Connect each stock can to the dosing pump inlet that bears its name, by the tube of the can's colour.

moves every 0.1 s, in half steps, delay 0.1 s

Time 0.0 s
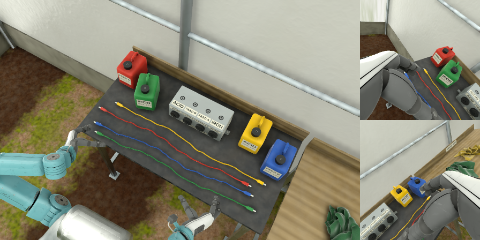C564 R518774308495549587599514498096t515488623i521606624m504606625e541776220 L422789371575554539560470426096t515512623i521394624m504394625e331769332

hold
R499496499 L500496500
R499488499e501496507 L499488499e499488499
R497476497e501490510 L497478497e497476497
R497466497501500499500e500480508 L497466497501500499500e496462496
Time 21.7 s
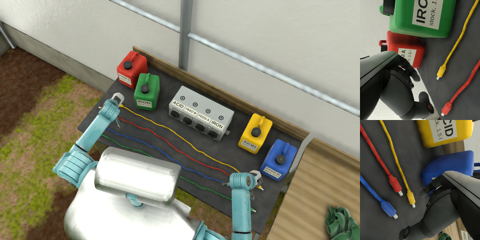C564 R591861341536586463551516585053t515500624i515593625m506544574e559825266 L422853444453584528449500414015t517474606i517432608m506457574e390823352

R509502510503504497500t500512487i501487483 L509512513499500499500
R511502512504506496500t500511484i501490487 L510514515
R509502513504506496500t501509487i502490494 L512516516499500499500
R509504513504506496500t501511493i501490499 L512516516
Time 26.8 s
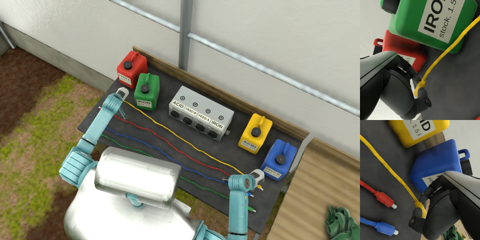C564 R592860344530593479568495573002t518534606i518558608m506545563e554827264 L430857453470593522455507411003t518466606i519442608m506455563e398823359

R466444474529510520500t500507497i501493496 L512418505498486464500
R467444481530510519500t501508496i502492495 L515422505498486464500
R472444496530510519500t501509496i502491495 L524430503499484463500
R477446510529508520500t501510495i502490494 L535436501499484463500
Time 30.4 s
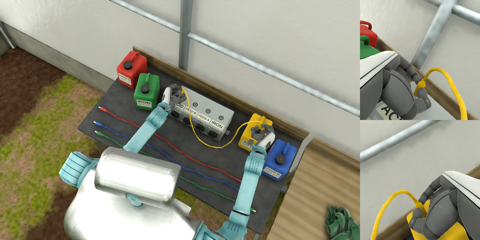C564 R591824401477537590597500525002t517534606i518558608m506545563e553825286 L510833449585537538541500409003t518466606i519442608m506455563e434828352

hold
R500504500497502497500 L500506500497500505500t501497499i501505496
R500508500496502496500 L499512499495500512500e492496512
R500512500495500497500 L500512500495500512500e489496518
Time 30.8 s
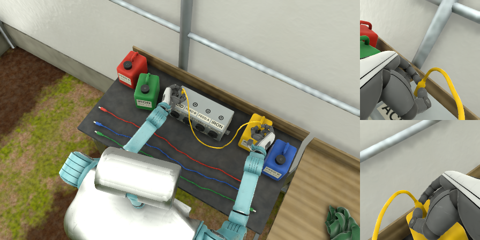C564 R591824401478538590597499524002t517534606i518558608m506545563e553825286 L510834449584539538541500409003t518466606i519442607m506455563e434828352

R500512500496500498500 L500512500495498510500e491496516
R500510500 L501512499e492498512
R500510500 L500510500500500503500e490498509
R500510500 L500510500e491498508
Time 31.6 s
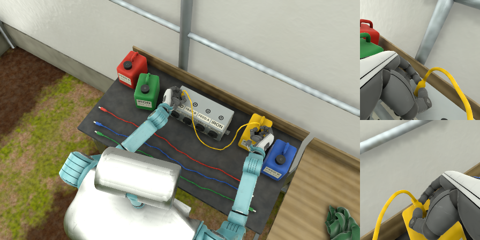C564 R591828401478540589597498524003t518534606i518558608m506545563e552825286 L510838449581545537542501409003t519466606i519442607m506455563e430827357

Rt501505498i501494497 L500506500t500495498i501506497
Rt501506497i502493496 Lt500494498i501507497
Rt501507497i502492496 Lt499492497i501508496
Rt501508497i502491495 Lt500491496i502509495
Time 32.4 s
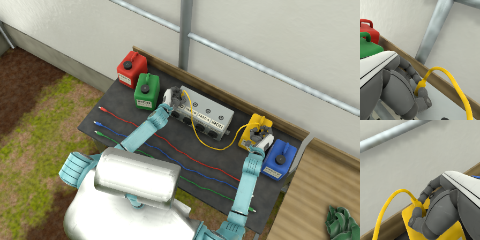C564 R591829401479540589597497524002t519535606i520558607m506545563e552825286 L510839449581545538542501409002t519466606i519442607m506456563e429826358

R500526503499500499500t503527481 L504526499500500503500m500499499e496498504
R499526501497500497500m500500499 L503524497500500503500e496500504
R497528500 L500528497498500504500t501475483e496500504
R499532499 L500532497e494500502
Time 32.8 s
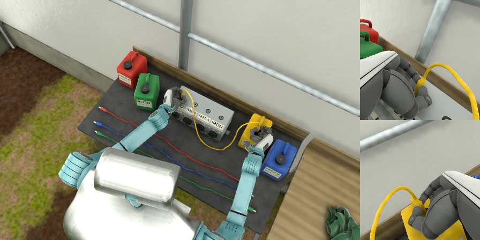C564 R591830402480540589597495524000t520536605i519558607m506545563e551825286 L510840449581545538541503409000t521463605i519441607m506455563e428826360

R499536499t501525483i506474479 L500536497t501475482i505526480e494500502
R499540499t501525482i506474480 L499540499e496500501
R499540499 L496540498e496502498
Le497504497
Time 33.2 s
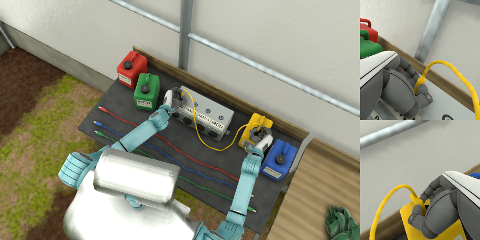C564 R591832402480540589597494525000t521537604i519559608m506545562e551825286 L511841449581545538541504409000t523462604i519441607m506455562e427825361

L496538498t499477485i505526481
hold
hold
hold
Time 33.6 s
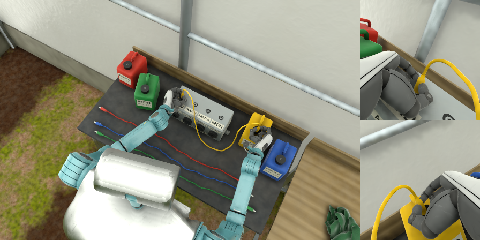C564 R591832402480540590597494525000t521538605i519559608m506545562e551826287 L511842449580546538541504409000t523462603i519441607m506455562e427825362

hold
hold
hold
hold
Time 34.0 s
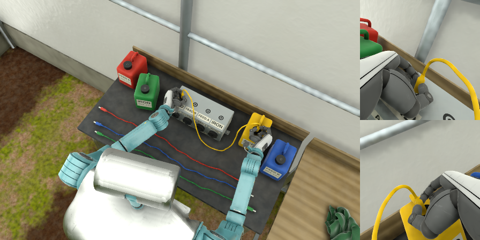C564 R590832402480540589597494525000t521538605i519559608m506545562e551826287 L511842449580546538541504409000t523462603i519441607m506455562e427825362

hold
hold
hold
hold
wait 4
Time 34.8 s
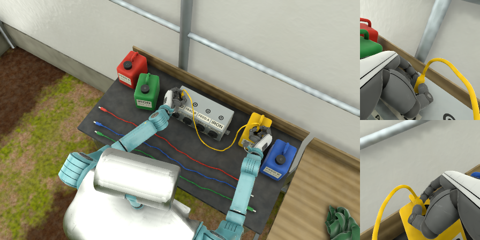C564 R590832403480540589597494525000t521538605i519559608m506545562e551826287 L511842449580546538541504409000t523462603i519442607m506455562e427825362

hold
hold
hold
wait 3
R503524495t500520487i504477484 L497534497498498504500
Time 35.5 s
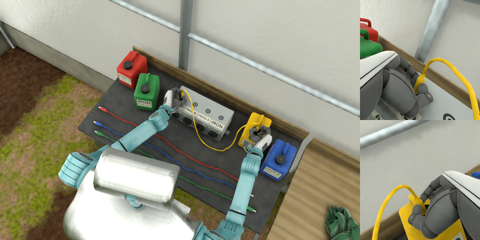C564 R590832403479540589597494525000t521538605i519559608m506545562e551826287 L511842449580546538541504409000t523462603i519442607m506455562e427825362

R503514497t500508496i502490495 L499536496501498504500e498502494
R504508499t500499500i500499500 L499536496501500504500e493500498
R503500500i499501500 L496536496e493500498
Rt500499499i499501499 L496536496497498503500e496502496
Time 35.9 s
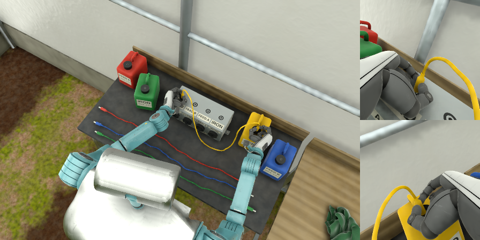C564 R590832402479542589597495525002t522536605i519560609m506545562e551825287 L511842449580546540541508409000t523461603i519441607m506455562e426825362

Rt500498500i500502499 L496534496497498503500
Rt500495500i500505499m500500501
Rt498490502i499508499m500499505
Rt497492502i499506499m500499506
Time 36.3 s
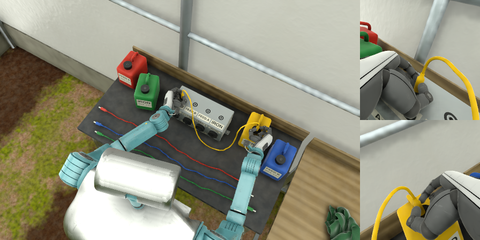C564 R590832402480542589597496524007t522532605i519564608m506545563e551825287 L511842449579546540541509409000t524461603i519441607m506455562e425824363

R500502503499500499500t497496501i499503500m500500506
Rt497499500i499500500m500500506 Lt499483490i504521487
Rm500500506 L497524497t499494497i501508496
L499514499t500501500i500501500
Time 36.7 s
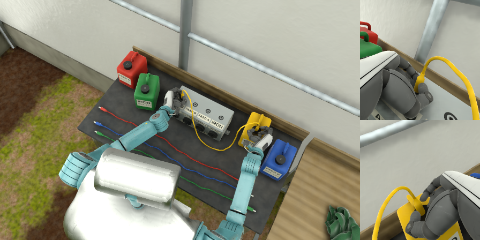C564 R590832402480542588597495524015t518526607i517568608m506544571e551825287 L511842449579546540541509409000t524462603i519441607m506455562e425824363

R503502503 L500506500t499501500i500499500
L500498500t499502500
L500494500t499502500i500499499
Lt500504500i500497499
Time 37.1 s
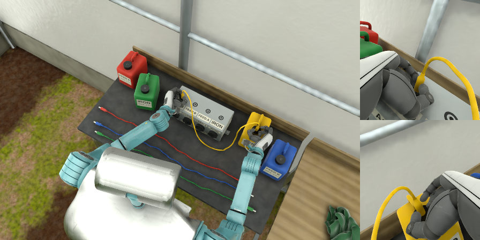C564 R591832403480542588597495524015t517526607i517568608m506544574e551825287 L511842449578548540541507409003t524464603i518439608m506455562e425824363

Lt500503501
L500498500500500497500t500503501
L499494501500500492500t499501501m500501502
L497490500502500485500t497501501m500502506
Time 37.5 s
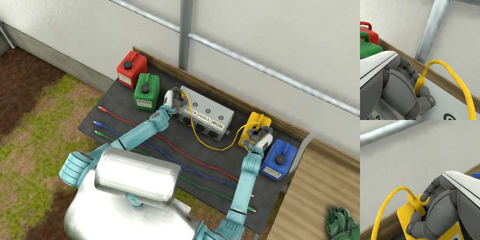C564 R591832403480542588597495524015t517526607i517568608m506544574e551825287 L511841449579546540542507409008t524468604i518436607m506455563e425824363

L497486500503500479500t495502502i499499501m500502507
L497484500503502476500m500501507
L497484500503502476500m500500505
L497488500503500479500m500500504
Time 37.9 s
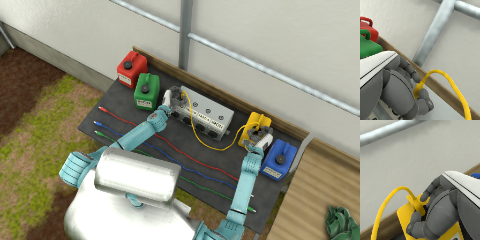C564 R591832403480542588597495524015t517526607i517568608m506544574e551825287 L510838449586533540541502409009t519470606i518435608m506457570e424825361

L497492500502500487500
Lm500500502
Lt499501501
hold
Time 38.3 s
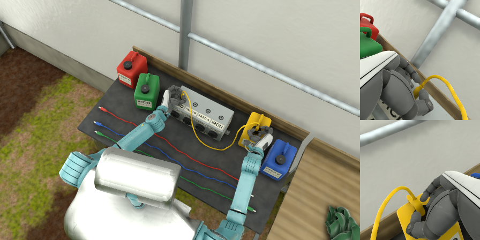C564 R591832403480542588597495524015t517526607i517568608m506544574e551825287 L510836449588526540541500409009t518470606i518435608m506457574e425827358

Lt499500500
L503502500t500495500i501505500
L506502500
Li501505500
Lt500498500i500505500
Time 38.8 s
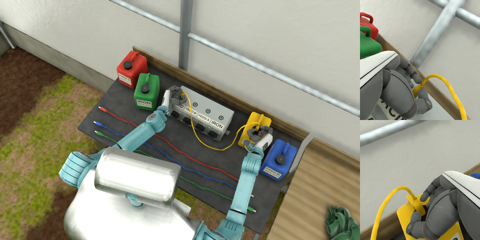C564 R591832403480542588597495524015t517526607i517568608m506544574e551825287 L511836449588526540541500409004t518467607i518439608m506457574e425827358

Li500505500
Lt500499500i501505500
Lt500498500i501506500
Lt500497500
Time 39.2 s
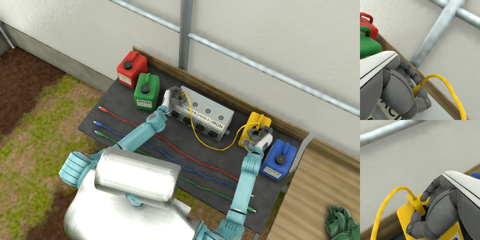C564 R591832403480542588597495524015t517526607i517568608m506544574e551825287 L511836449588526540541500409000t518465607i519444608m506457574e426827358

Lt500499498i500502498
Lt501494497i501506496m500500498
Lt501490494i502510493m500500497
Lt501489495i502511494m500500497
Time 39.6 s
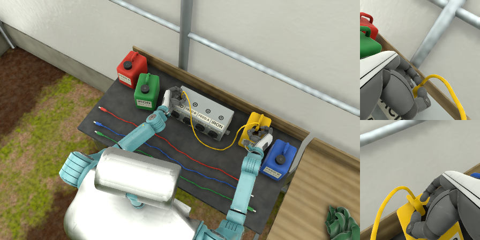C564 R591832403480542588597495524015t517526607i517568608m506544574e551825287 L511836449588526540541500409000t518464606i519447608m506457573e426827358

Lm500500497
Lt501489495m500500497
Li502510494m500500497
Lt501489494m500500497
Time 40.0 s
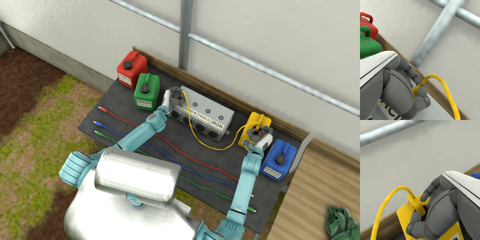C564 R591832403480542588597495524015t517526607i517568608m506544574e551825287 L511836449588526540541500409000t518464606i519447608m506457569e426827358

Lt501488494i502511493m500500497
Lt501486492i502513491m500500497
L499504501t503477485i505520484
L499510501500500503500t504473480i506524479m500499498
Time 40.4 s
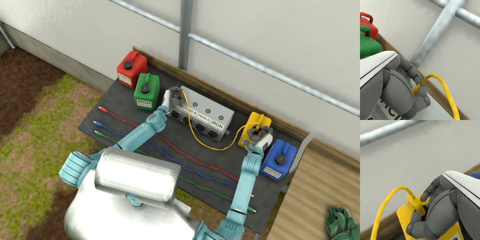C564 R591832403480542588597495524015t517526607i517568608m506544574e551825287 L511836449588526540541500409000t518463606i520448607m506457566e426827358

L497514500498500504500m500499498
L494518500497500505500i506524480
L493524501m500499499
R499500501 L493528501497498505500i506523481
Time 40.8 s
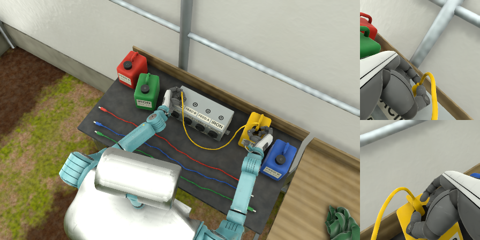C564 R591832402480542588597495524015t517526607i517568608m506544574e551825287 L511836449588528539541500409000t518462604i519448606m506456563e426826359

L492532500
L490536501497498505500t504475483e494502500
L490542501e495502497
L489546499e499506490
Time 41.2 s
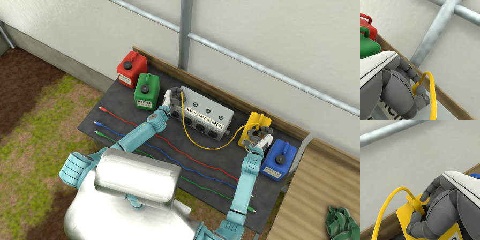C564 R591832402480542588597495524015t517526607i517568608m506544574e551825287 L511837449587529540541501409000t519461603i520449606m506455563e426826360

L489546499e501506486
Le499506487
hold
hold
hold
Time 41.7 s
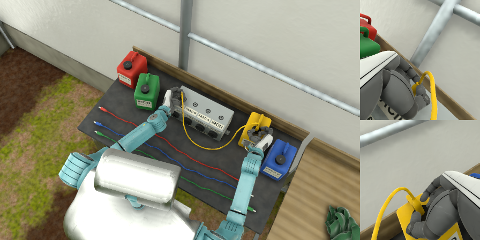C564 R591832402480542588597495524015t517526607i517568608m506544574e551825287 L511837449587529540541502409000t519461603i520449605m506455563e426826360

hold
L489544502
L487542501t502475482i506522480
Li506523480
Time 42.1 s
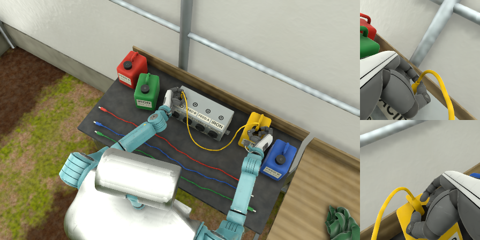C564 R591832402480542588597495524015t517526607i517568608m506544574e551825287 L512837449587530540541502409000t520460604i520451606m506455563e426825360

L489542502
Lt503473479i507524477
Lt503472478i507524475
hold
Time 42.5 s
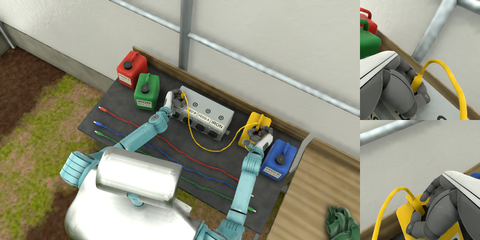C564 R591832403480542588597495524015t517526607i517568608m506544574e551825287 L512842449586531539541501409000t520460606i519451608m506455563e427826360

L484508500t503472477
Li507525474
L487506501t503475480i506522478
L493504501t500488490i503509489m500501505
L499502501t498504498i499492497m500501509
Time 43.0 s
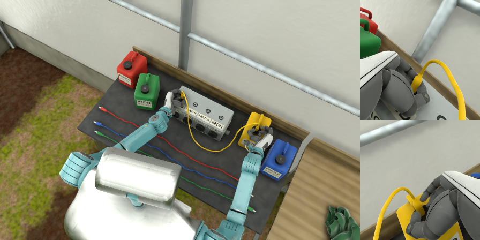C564 R591832402480542588597495524015t517526607i517568608m506544574e551825287 L512842449586531540542501409000t520459607i519451609m506455563e427826359

L499500501t498512501i498485499m500501506
L497498500t498512503m500500505
Lt499511503i499490501m500500504
Lt499504500i499497501
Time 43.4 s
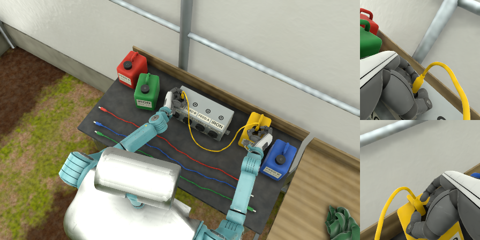C564 R590832403480542588597495524015t517526607i517568608m506544574e551825287 L512841449586531540542500409008t518469607i518437607m506456570e428826359

Lt500501499i500499500m500500503
Lm500500503
Lt500499499m500500504
L501500501
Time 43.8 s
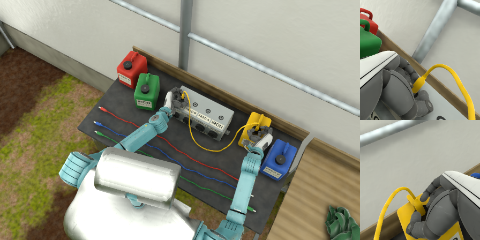C564 R591832403480542588597495524015t517526607i517568608m506544574e551825287 L512841449586531540542500409011t518471607i518435608m506457573e428826359

Lm499499503
L501498501
L497492500500500497500
L494486500502500496500
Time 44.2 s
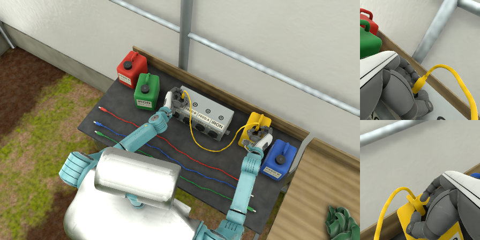C564 R591832402480542588597495524015t517526607i517568608m506544574e551825287 L512841449586531540542500409010t518471606i518435608m506456575e428826359

L492482500503500495500i500501500
L490482498503500495500m500500499
L492484500502500496500
L494490500500500497500
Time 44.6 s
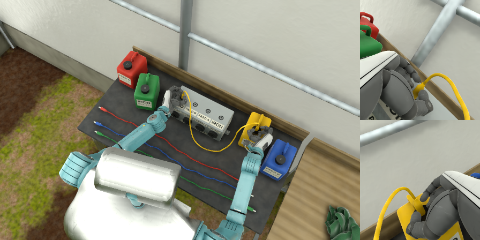C564 R591832402480542588597495524015t517526607i517568608m506544574e551825287 L510837449587527540542500409010t518471606i518435608m506456575e426826359

hold
L499500499
hold
L500500500
Lt500498500i500503500
L503500500t500495500i500505500
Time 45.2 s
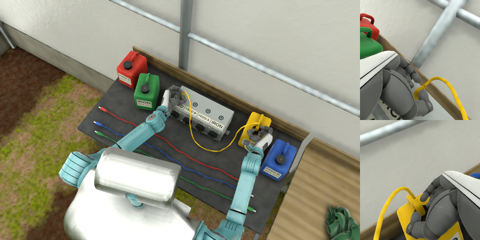C564 R591832402480542588597495524015t517526607i517568608m506544574e551825287 L510836449588526540542500409010t518471606i518435608m506456575e425826358

L506498500
L506498500i501505500
Li501505500
Lt500499500i501505500
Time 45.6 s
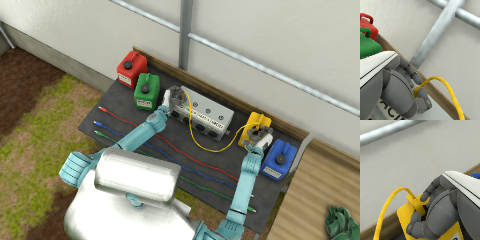C564 R591832402480542588597495524015t517526607i517568608m506544574e551825287 L511836449588526540542500409003t518466606i518440608m506456575e425826359

Lt500503500i500505500
Li500505500
Lt500501500i500501500
Lt501495498i501504497m500500498
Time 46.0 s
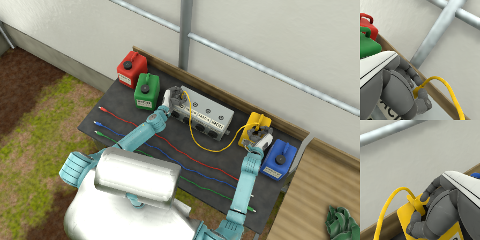C564 R591832403480542588597495524015t517526607i517568608m506544574e551825287 L511836449588526540542500409002t518468606i519446609m506457575e426826359

Lt501490496i502507495m501500497
Lt501488494i502510493
Lt501489495m500500497
Lt501489495i501510494m500500497
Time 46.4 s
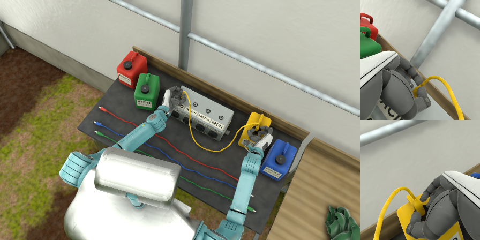C564 R591832402480542588597495524015t517526607i517568608m506544574e551825287 L511836449588526540542500409000t518464605i520447607m507456572e426826359

Lt501493497i501507497m500500497
Lt500496499i500504499m500500497
Li500505498m500500497
Lt500495498m500500497
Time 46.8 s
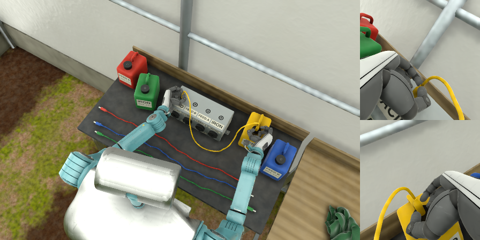C564 R591832402480542588597495524015t517526607i517568608m506544574e551825287 L511836449588526540542500409000t518464606i519447608m506456568e426826359

Lm500500497
hold
L500504500t501491496i502509495m500499498
L499508499499500501500t502486493i503513492
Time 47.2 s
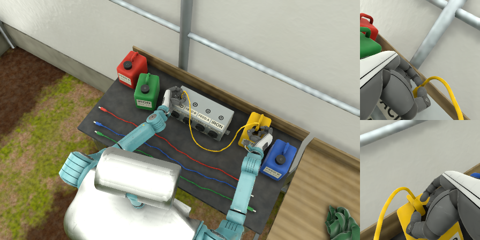C564 R591832402480542588597495524015t517526607i517568608m506544574e551825287 L511836449588526540542500409000t518464606i519447608m506456565e426826359

L497514500498500504500t502484491i503514490
L496518498t502481489i504517488m500499499
L496522498497500505500t503479487i505519486
L494526500t503477485i505521483
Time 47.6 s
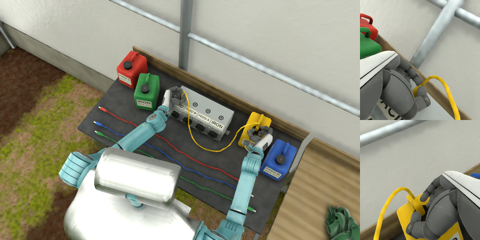C564 R591832402480542588597495524015t517526607i517568608m506544574e551825287 L511836449587527540542501409000t518463606i519447608m506455564e426826359

L493530501497500505500t503475483i505523481m500500499
L494532500496500504500t503474481i506525478
L493536498i506524479
L492540500496498504500
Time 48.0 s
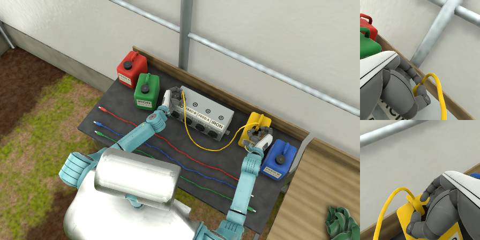C564 R591832402480542588597495524015t517526607i517568608m506544574e551825287 L511837449587529539541501409000t519462604i519447607m506455563e425826359

L492542500
hold
hold
hold
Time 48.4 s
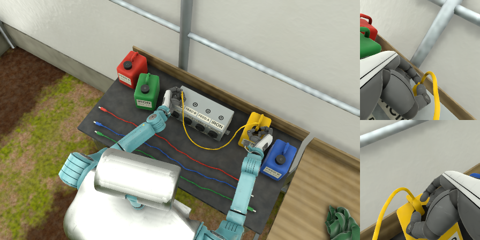C564 R591832402480542588597495524015t517526607i517568608m506544574e551825287 L511837449587529540541501409000t520461603i519447607m506455563e426826359

L492542500
L493542501
L494540502
hold
L494540500t502476484
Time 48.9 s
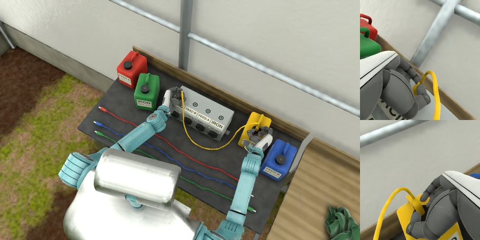C564 R590832402480542588597495524015t517526607i517568608m506544574e551825287 L511837449587529540541501409000t520461603i519447607m506455563e426826360

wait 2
L496542498
L496544498
hold
L494540500
